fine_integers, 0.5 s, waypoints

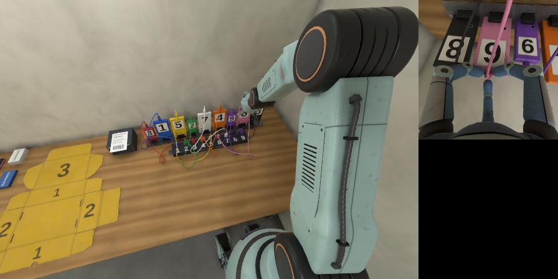R 591 -140 937, 61 -15 -78, 44 88 17, 21, tips 0 -18 132, 16 9 133, -18 10 134. Base. Camera 42 193 1509, 56 -14 -81, -24 -97 0
59064,-14019,93677,6428,23767,145,2127,0,-1754,13231,1560,874,13265,-1800,976,13396,0,0,0

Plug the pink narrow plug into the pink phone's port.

59263,-13982,93122,6175,22782,2524,1218,0,-1465,13033,1063,569,12965,-1008,580,12934,-5,-3,-1
